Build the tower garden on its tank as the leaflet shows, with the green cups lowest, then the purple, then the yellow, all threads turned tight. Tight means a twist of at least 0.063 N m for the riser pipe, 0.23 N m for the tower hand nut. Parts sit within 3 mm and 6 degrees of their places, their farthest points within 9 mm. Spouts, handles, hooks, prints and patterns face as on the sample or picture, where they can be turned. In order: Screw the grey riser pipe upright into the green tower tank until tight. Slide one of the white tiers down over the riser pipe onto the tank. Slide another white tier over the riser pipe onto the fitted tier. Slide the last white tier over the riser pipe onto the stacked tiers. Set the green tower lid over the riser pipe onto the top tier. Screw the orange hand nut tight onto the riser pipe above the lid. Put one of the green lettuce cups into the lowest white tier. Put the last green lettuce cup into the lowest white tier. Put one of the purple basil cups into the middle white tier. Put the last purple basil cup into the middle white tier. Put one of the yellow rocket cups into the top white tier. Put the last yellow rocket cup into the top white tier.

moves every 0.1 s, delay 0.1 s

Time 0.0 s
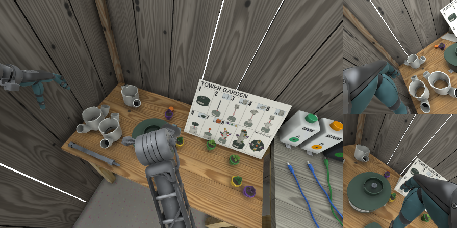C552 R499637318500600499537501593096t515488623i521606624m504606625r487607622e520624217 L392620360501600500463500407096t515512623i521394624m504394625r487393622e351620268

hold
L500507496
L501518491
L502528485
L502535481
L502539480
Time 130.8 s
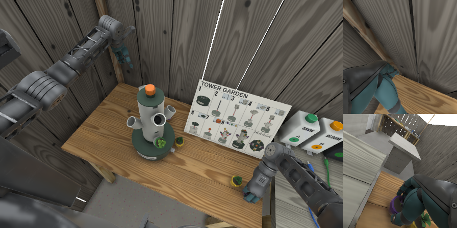C552 R594688289500600500440500420045t515515625i524577626m506574626r490540566e590593239 L446634436531594483546470417096t516517620i521392623m504388623r488388619e401598343

Ri500494500
Ri500494500
Rt500504499i500498499m500497499
Rt501511499i499497499m499495499r500500499
Rt501517498i499495499m499493498r500500497
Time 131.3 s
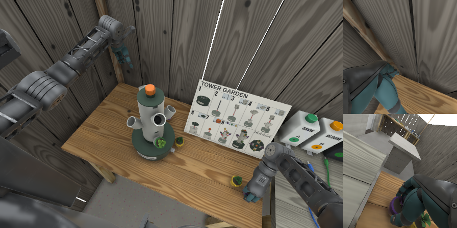C552 R594688289500600500440500420043t515514624i524571626m507573625r490540566e590593239 L446634436531594483546470417096t516517620i521392623m504388623r488388619e401598343

Rt501516498i499493499m500493498 Li500496498
Rt501516498i499491498m500492498r500500497
Rt501511499i499493499m500494499r500500497
hold
Rr500500497
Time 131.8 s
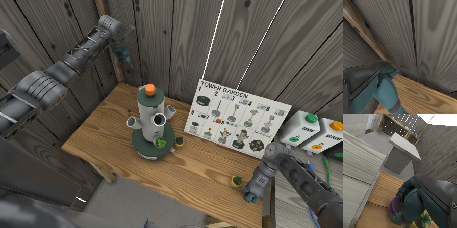C552 R594688289500600500440500420041t515516625i524571626m506572625r490540561e590593239 L446634436531594483546470417096t516517620i521392623m504388623r488388619e401598343

hold
Rr500501497
hold
R500498500
R497484500500501500500t500512498r500501499
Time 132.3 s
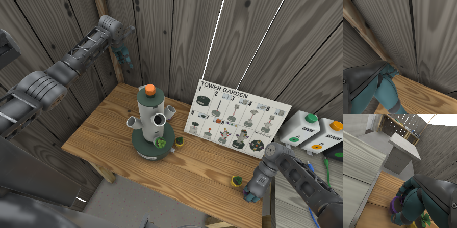C552 R594687289500600500440500420041t515516625i524571626m506572626r490541557e590593239 L446634436531594483546470417096t516517620i521392623m504388623r488388619e401598343

R493467500499503499500
R482459499499505498500
R469458500499507498500t501513498m500494498r499501499
R460462501499507497500t501515498i499493498m500493498
R455466502499508497500t501516497i499492498m500492497
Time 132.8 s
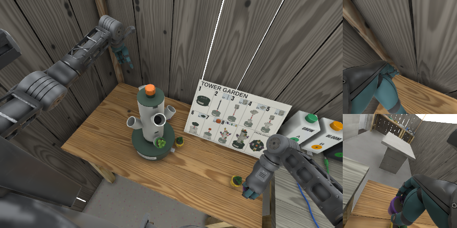C552 R584669289504600498434501425041t515516624i524571626m506572626r490543556e590586232 L446634436531594483546470417096t516517620i521392623m504388623r488388619e401598343

R453469504499508497500
R452472505499508497500
R450474507500508497500t501516498
R450475509501508496500
R450477509501507496500
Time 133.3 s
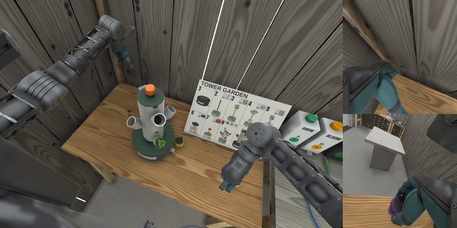C552 R558653292511599497424506436040t515516624i524571626m506572625r489543556e590582229 L446634436531594483546470417096t516517620i521392623m504388623r488388619e401598343

R450478510502507496500
R449478512502508495500
R449479513502508495500e502509531
R450480514503507495500
R450480515504507494500
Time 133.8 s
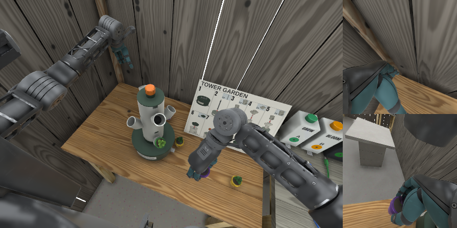C552 R530641298520598499417517447040t515516624i524571625m506572625r489543556e590587240 L446634436531594483546470417096t516517620i521392623m504388623r488388619e401598343

R450481515505507495500
R450482517505507495500t501512499i500495499m500495499
R450483518505507494500e481504561
R450483520506507494500e477499561
R451484521507507495500t501513498i499494499m500494498
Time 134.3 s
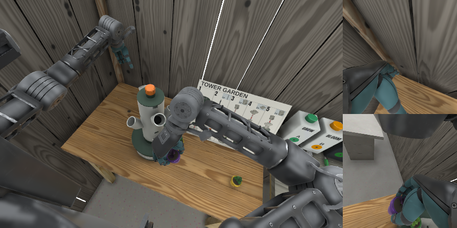C552 R500630308533594506414533462041t515516625i524571626m506572625r489543556e581591276 L446634436531594483546470417096t516517620i521392623m504388623r488388619e401598343

R451485521507506495500t501514498m500493498
R451485523507506494500t501516497i499493498
R452486525508506494500i499492498m500492497
R453488527509505495500e455482542
R454491529509505495500
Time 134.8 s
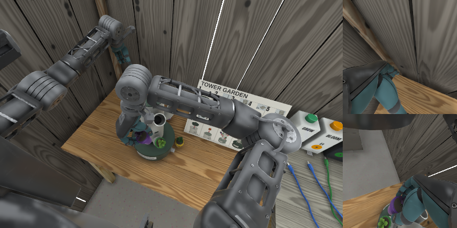C552 R474622321544589514414546477040t515516624i524571625m507572625r489543556e558585305 L446634436531594483546470417096t516517620i521392623m504388623r488388619e401598343

R456495533509505496500
R460500535508504496500
R476509530507503497500
R492516523506503498500
R500513513
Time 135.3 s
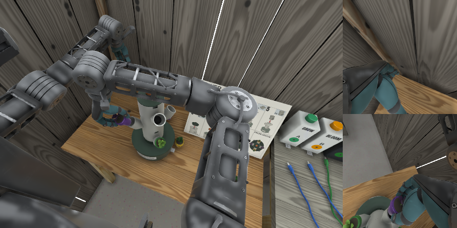C552 R457623337551583522417554490040t515516624i524571625m507572625r489543556e539581315 L446634436531594483546470417096t516517620i521392623m504388623r488388619e401598343

hold
Rt502514498i499493499m499493498
R501500500t502511499i499495499m499494499
R502502500
R504508502501499499500i499494499
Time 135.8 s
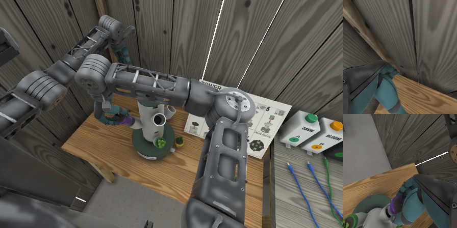C552 R458625339552582523417555491041t516516625i524571625m506572625r489543556e539582315 L446634436531594483546470417096t516517620i521392623m504388623r488388619e401598343

R507514505502499499500t500512498 Li500496498
R509516506
R509515504
R508513503
R506510503
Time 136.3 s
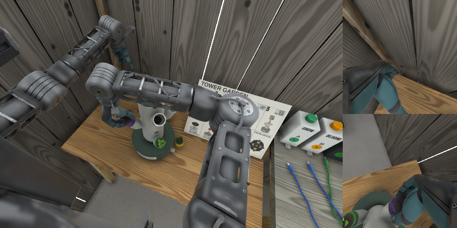C552 R462632341552581525417556492041t515516624i524571626m506572625r489543556e542585314 L446634436531594483546470417096t516517620i521392623m504388623r488388619e401598343

R504505502
hold
R501501500t500513498m501494498
R501501500500500499500t500515498i499493499m501493498
Rt500516498i499492499
Rt500512499i499494499m500494499
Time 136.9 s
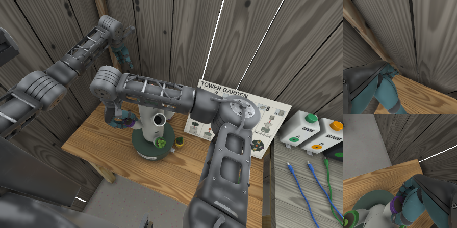C552 R463634342553581525417556492040t515516624i524571626m507572625r489543556e543587313 L446634436531594483546470417096t516517620i521392623m504388623r488388619e401598343

Rt500504500i500498500m500498500
R501500500t500499500i500501500m500501500
Rt500497500i500504500m500503500
Rt500495500i500505500m500505500
Rt500484499i500520499m499519499r500498504
R498498499t500490500i500517500m499516500r500499505
R491486496r501499505
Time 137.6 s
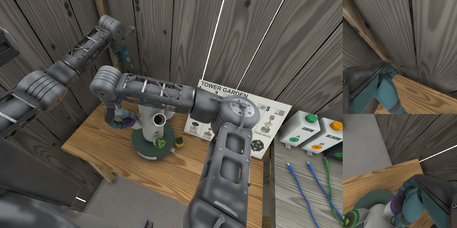C552 R463634342553581525418556492065t515504624i524585626m506585625r489542558e543586313 L446634436531594483546470417096t516517620i521392623m504388623r488388619e401598343

R483473494500500501500i499502500r501499506
R479461499498501503500t500501500
R482455508495502505500r500499504
R492457523494503507500
R503464536494504507500
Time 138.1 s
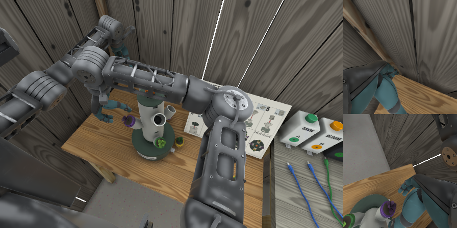C552 R454616342549585520415551491073t515503624i523590626m506591626r490540565e535579317 L446634436531594483546470417096t516517620i521392623m504388623r488388619e401598343

R512474545494504507500
R519484548495504508500
R525495548495505508500e503499499
R529504547496505507500
R532513544497506506500
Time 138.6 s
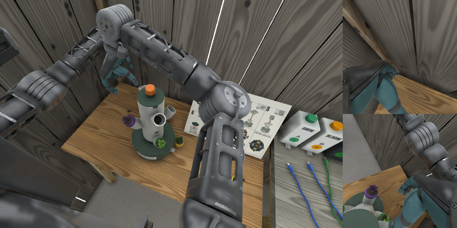C552 R461607364538592507408538493073t515503624i523590626m506591626r490540566e535578317 L446634436531594483546470417096t516517620i521392623m504388623r488388619e401598343

R533521540497506506500
R533526535497506507500
R532531530498507507500
R532536525499507506500
R531540521499507506500
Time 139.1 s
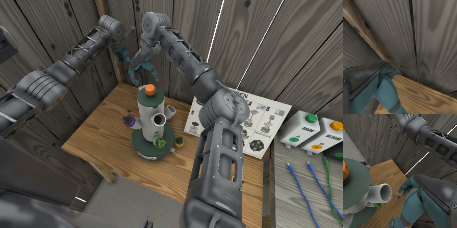C552 R480621386525597496403525503073t515503624i523590626m506591626r490540566e537587316 L446634436531594483546470417096t516517620i521392623m504388623r488388619e401597343

R530543517500508506500
R528545513501508506500e513520492
R525547509501508505500
R524549506501508505500
R521550503502508506500
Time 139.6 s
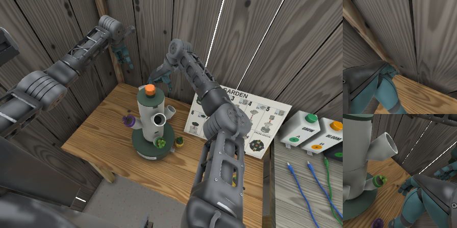C552 R494643393515599493402515516073t515503624i523590626m506591626r490540566e541596313 L446634436531594483546470417096t516517620i521391623m504388623r488388619e401598343

R519551501503508506500
R516552500504509505500
R512551499504509505500e508525485
R508544499504507505500e505520488
R505535499503505504500
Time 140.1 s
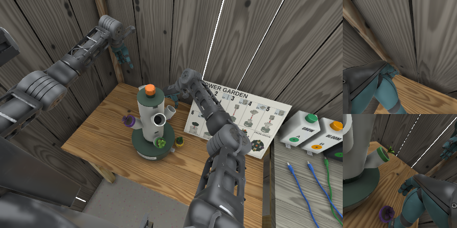C552 R503671394503600497405504532073t515503624i523590626m506591626r490540566e546611305 L446634436531594483546470417096t516517620i521391623m504388623r488388619e401598343

R502520499502503502500
hold
hold
hold
hold
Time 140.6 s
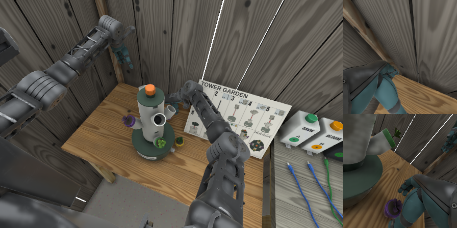C552 R504681394499600500407500537073t515503624i523590626m506591626r490540566e547616303 L446634436531594483546470417096t516517620i521391623m504388623r488388619e401598343

hold
hold
R499499500
hold
R500500500
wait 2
R500509499t500505500i500497500m500495500e500508499
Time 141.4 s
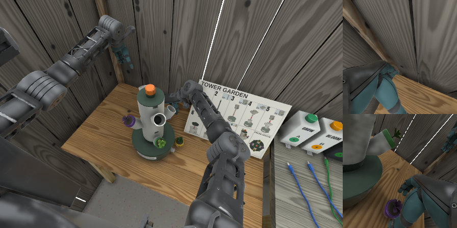C552 R504680394500600500407500537073t515503624i523590626m506591626r490540566e547616303 L446634436531594483546470417096t516517620i521391623m504388623r488388619e401598343

R500517498500500499500
R500519498i500497500m500495500
R500513500501500500500t500504500i500497500m500495500
R500508500t500504500i500497500m500495500
Rt500504500i500496500m500495500
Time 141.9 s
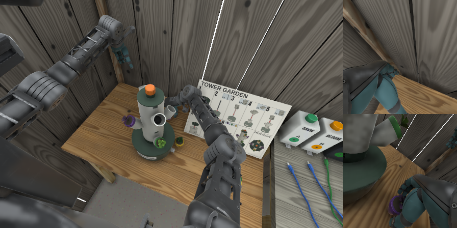C552 R504688393500600500407500537061t515509624i523586626m506584626r490540566e545620302 L446634436531594483546470417096t516517620i521391623m504388623r488388619e401598343

Rt500504500i500496500m500495500
Rt500504500i500496500m501495500
Rt500504500i501496500m501495500
Rt500504500i501495500m500494500
Rt500504500i500495500m500494500
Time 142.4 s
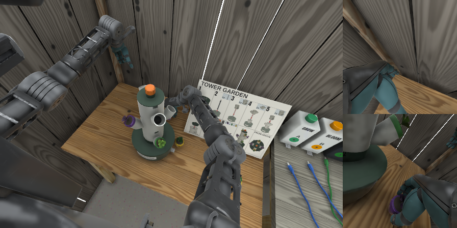C552 R504688393500600500407500537048t515515624i524580626m507576626r490540566e545620302 L446634436531594483546470417096t516517620i521391623m504388623r488388619e401598343

Rt500504500i500495500m500494500
Rt500499500i500494500m500500499
R500501500i500494500
Ri500494500
Rt500503500i500498500m500498500
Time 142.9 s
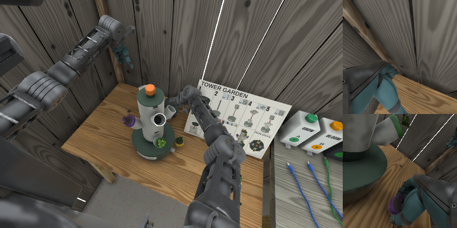C552 R504688393500600500407500537044t515514625i524572626m506574625r490540566e545620302 L446634436531594483546470417096t516517620i521391623m504388623r488388619e401598343

R500500500t501510499i499497499m500496500r500500499 Li500497498
Rt501516498i499495499m500494499r500500497
Rt501516497i499493498m500494498
Rt500510499i499495499m500495499r500500497
Rr500500497
hold
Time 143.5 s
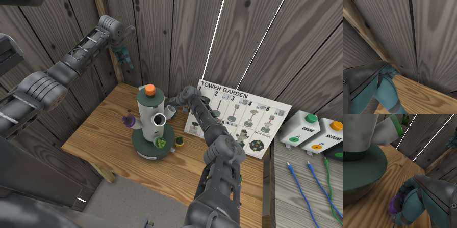C552 R504688393500600500407500537041t515516624i524572626m506572625r490540562e545620302 L446634436531594483546470417096t516517620i521392623m504388623r488388619e401598343

Rr500500497
hold
Ri500495499r500501497
R500497500
R501484500499500502500
R502469499498500504500r500501498
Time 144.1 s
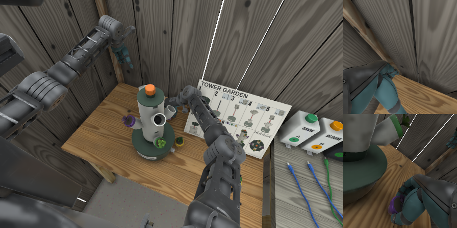C552 R504688393500600500407500537041t515516625i524571626m506572625r490541558e545620302 L446634436531594483546470417096t516517620i521392623m504388623r488388619e401598343

R505456496497500507500
R508450493496500509500t501512498i499494499m500495498r500501499e519486495
R510449490495500511500t501513498m500494498r500501500e520485493
R511450488495500511500t501515498i499493499m500493498
R512451485495500511500i499493498
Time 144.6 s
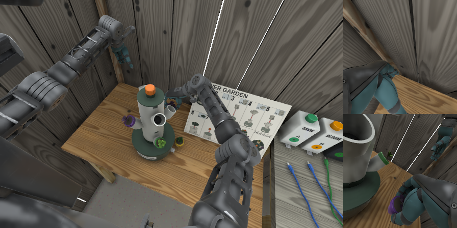C552 R507665390486599494408489537040t515516624i524571626m506572625r490542556e554614300 L446634436531594483546470417096t516517620i521392623m504388623r488388619e401598343

R513452483495499511500
R514454482495499510500
R514454481495500510500
R514455478495500511500e519491485
R512457475495500511500e519491483
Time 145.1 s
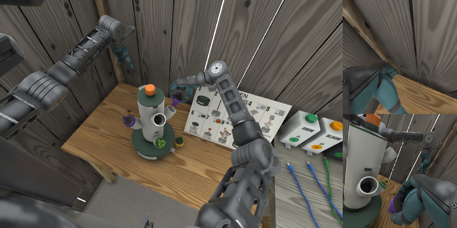C552 R513638381467593486411475538040t515516624i524571625m507572625r490543556e564609294 L446634436531594483546470417096t516517620i521392623m504388623r488388619e401598343

R508462470495499510500
R501472467495499510500
R493495472496500509500
R487512482497500508500
R490513492
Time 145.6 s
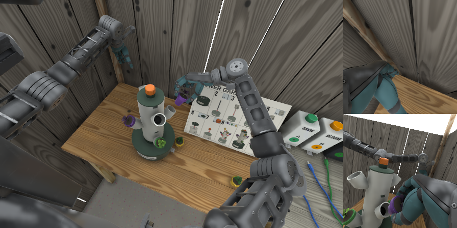C552 R515622365451585479417462541040t515516624i524571625m507572625r490543556e573609282 L446634436531594483546470417096t516517620i521392623m504388623r488388619e401598343

hold
Rt501512498i499494499m499494498
Rt501510499i499495500m499495499
R498501500
R493507500500500499500
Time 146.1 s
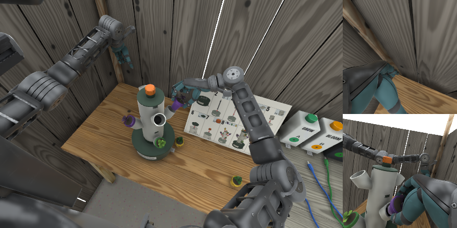C552 R513625363448582477418460541041t515516624i524571626m506572625r490543556e573611281 L446634436531594483546470417096t516517620i521392623m504388623r488388619e401598343

R489513500501501498500
R488516498
R489515496501500500500
R492513496
R494509497
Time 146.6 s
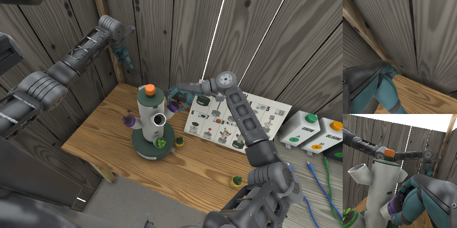C552 R507632362449583479418460541041t515516625i524571626m506572625r490543556e572615279 L446634436531594483546470417096t516517620i521392623m504388623r488388619e401598343

R497505498
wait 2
Rt501513498i499494498m501495498
Rt500510499i500495499
Rt500503500i500499500m500498500
R500500500t500499500i500501500m499501500
Rt500497500i500503500m499503500
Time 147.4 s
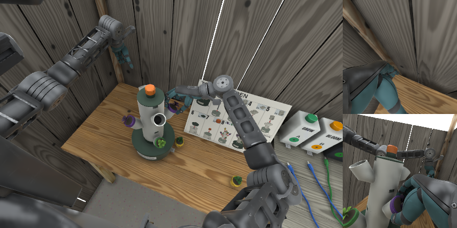C552 R506634361449583479418460541042t515515625i524572626m506572625r490543556e572615279 L446634436531594483546470417096t516517620i521391623m504388623r488388619e401598343

Rt500495500i500505500m500505500
Rt500484499i499520499m500518500r500498504
R502497501t500489499i500517499m501516500r500497506
R509486503t500494500r500498507e503491504
R517475507500502499500i500502500r500500506e505485504
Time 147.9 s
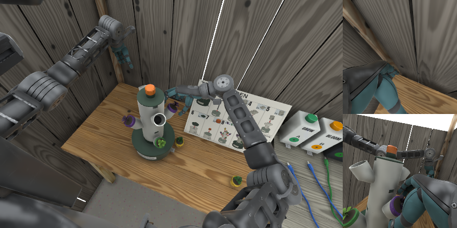C552 R507633361449583478418460541072t515502624i524590625m506589625r490540561e572615279 L446634436531594483546470417096t516517620i521391623m504388623r488388619e401598343

R525476511498508497500r500500504e508483500
R527486513497514495500e509487494
R524508509496516494500e510494486
R518527503496517494500
R512538496495517494500
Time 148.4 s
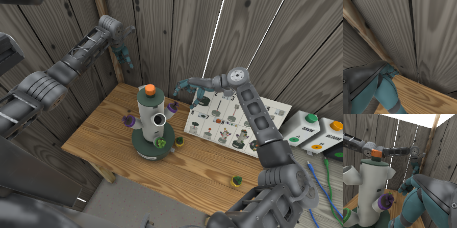C552 R519629367452586485425469559073t515503625i524591625m506591625r490540566e577609277 L446634436531594483546470417096t516517620i521391623m504388623r488388619e401598343

R507539492496517494500
R504539489496517493500
R503538487496517493500
R501539485496517493500
R500538483496517493500
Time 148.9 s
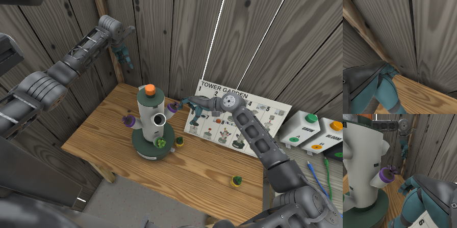C552 R523650362459591492446483582073t515503625i524591625m506591625r490540566e582609263 L446634436531594483546470417096t516517620i521391623m504388623r488388619e401598343

R498538482496517493500
R497538482496516493500
R496539482495516492500
R495539483496516492500
R493535488497514494500e498507499
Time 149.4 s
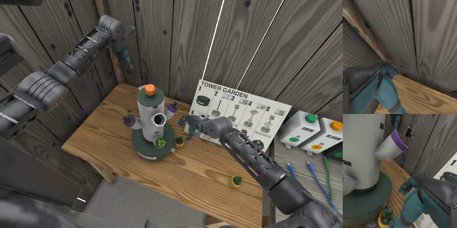C552 R522672352471596495472496596073t515503625i524591625m506591625r490540566e585608253 L446634436531594483546470417096t516517620i521391623m504388623r488388619e401598343

R494528493498511495500e496510503
R497515498499507497500
hold
hold
hold
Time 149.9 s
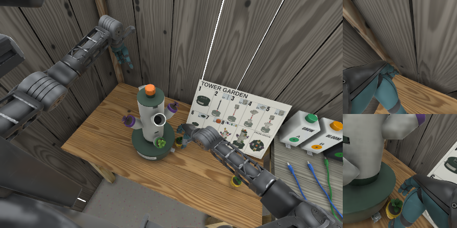C552 R520681349476597497486500599073t515503625i524591625m506591625r490540566e584612253 L446634436531594483546470417096t516517620i521391623m504388623r488388619e401598343

R498507500t500504500i500495500m500495500
R497514500
R496516500t500504500i500495500m500495500
R497513500t500504500i500495500m500495500
Ri500495500m500495500
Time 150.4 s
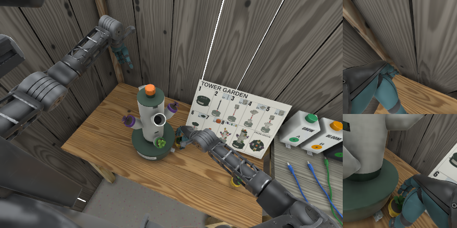C552 R519687349476597497486500599064t515507625i524585625m506586625r490540566e583614254 L446634436531594483546470417096t516517620i521391623m504388623r488388619e401599343

R500502500t500504500i500495500m500495500
R500500500t500504500i500495500m500495500
Rt500504500i500495500m500495500
Rt500504500i500495500m500495500
Rt500504500i500495500m500495500
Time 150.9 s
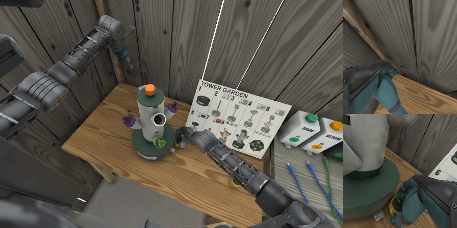C552 R519688349476597497486500599050t515512625i524577625m506578625r490540566e582615254 L446634436531594483546470417096t516517620i521391623m504388623r488388619e401599343

Rt500504500i500495500m500495500
Rt500505500i500495500m500495500
Rt500500499i500495500m500498500
Rt500505499i500499499
Rt501512498i499497499m500497498r500500498
Rt501517498i499495499m500494498r500500497
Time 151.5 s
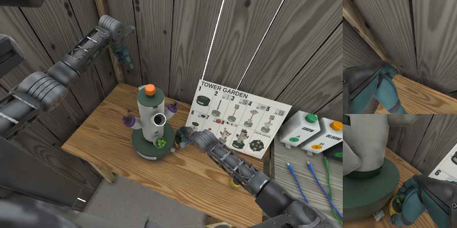C552 R519688349476597497486500599043t515514624i524571625m506573625r490540566e582615254 L446634436531594483546470417096t516517620i521391623m504388623r488388619e401599343

R500498501t501515498
R501485503498499500500i499492499m500492498r500500497
R503470508497498502500r500500497
R506461518495496503500 Li500498498
R507458527493495504500r500500497
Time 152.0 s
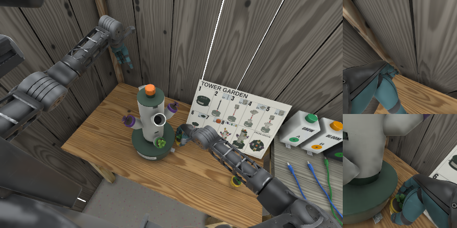C552 R520679352474596493484503599040t515517624i523572625m506573625r490540561e583611257 L446634436531594483546470417096t516517620i521390623m504388623r488388619e401599343

R504456533493494505500
R501457534492494505500t500514498r500501497
R497458533491494504500
R493458532492494503500
R489457531492494501500r500501499e480487545
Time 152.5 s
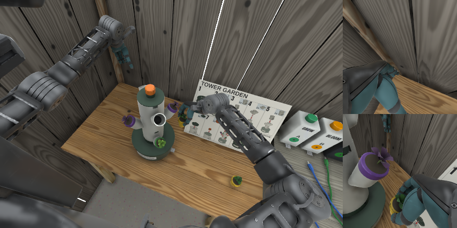C552 R520658367469592477473515595040t515517624i523572626m506573625r490541557e579610272 L446634436531594483546470417096t516517620i521392623m504388623r488388619e401599343

R486458528492494499500
R482458526492494498500
R477458523492495498500t501515498r500501499
R473458520493495496500
R470459516493496494500
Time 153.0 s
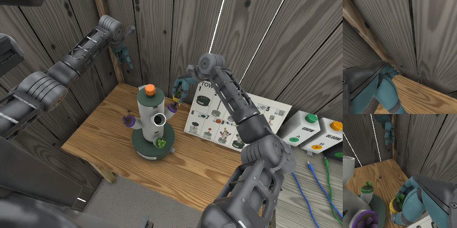C552 R510632382473587458462530588040t515517624i523572626m506573625r490542556e561598300 L446634436531594483546470417096t516517620i521392623m504388623r488388619e401598343

R466461512493497493500
R464463509493497493500
R461464505494497492500e461468525
R459466500494497491500e460468521 Le500500500
R457470495494498491500e460473516
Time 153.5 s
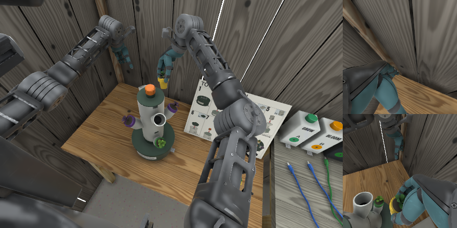C552 R493613386486584447462545581040t515517624i523572626m506573625r490543555e544585313 L446634436531594483546470417096t516517620i521392623m504388623r488388619e401598343

R457476491495499491500e463479512
R466488486496499493500e478488506
R478500483497500495500
R490504488
R497502496
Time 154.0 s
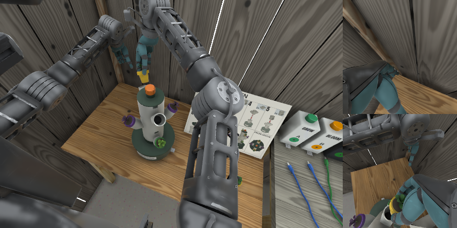C552 R474604380500580440468557576040t515517624i523572626m506573625r490543555e530576318 L446634436531594483546470417096t516517620i521392623m504388623r488388619e401598343

hold
hold
R502508496499500500500
R504515492498500500500
R504516491
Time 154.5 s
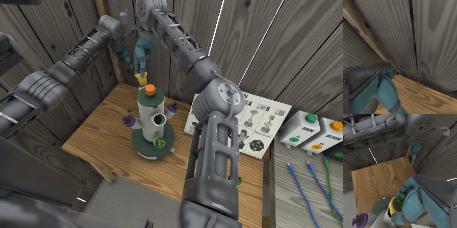C552 R474606378500579439468558575040t515517624i523572626m506573625r490543555e532579318 L446634436531594483546470417096t516517620i521392623m504388623r488388619e401598343

R504514491499501501500
R503512492
R503510494
R501505497
hold
